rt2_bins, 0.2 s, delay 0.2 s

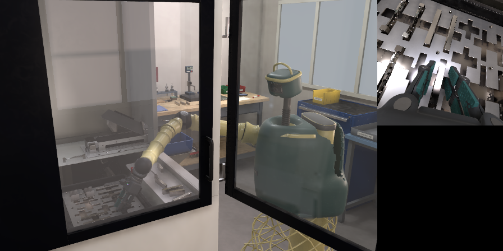R 928 147 79, 51 20 -84, 37 -93 0, 33. Base. Camera 750 1699 961, -10 -95 -29, -99 11 -1

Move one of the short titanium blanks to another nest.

0 128 128 129 128 128 128 255 128 128 128
